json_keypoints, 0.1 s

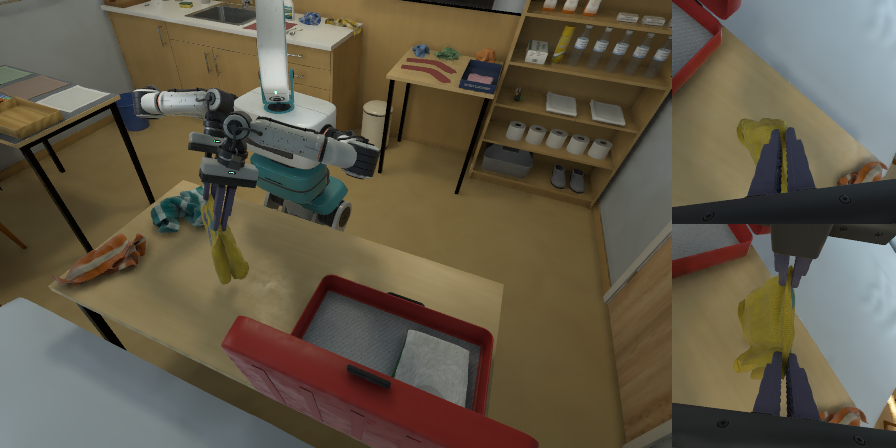R 458 39 313, 56 19 -80, 72 -58 37, 7. L 531 147 315, 43 -4 -90, 72 -58 37, 7. Base. Camera 977 731 968, -64 -35 -69, -50 86 3
{"right": {"points": [389.9, 16.7, 409.9, 447.7, 47.3, 308.4, 467.3, 31.4, 318.4]}, "left": {"points": [479.7, 151.5, 423.4, 541.2, 138.8, 320.3, 521.5, 154.5, 310.2]}, "base": [0.0, 0.0, 0.000]}

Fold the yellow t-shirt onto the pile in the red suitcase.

{"right": {"points": [396.9, 0.1, 413.5, 459.2, 25.6, 313.4, 477.7, 14.0, 325.0]}, "left": {"points": [471.7, 145.1, 425.0, 540.2, 129.6, 326.8, 520.8, 141.8, 314.8]}, "base": [0.2, -0.1, 0.000]}
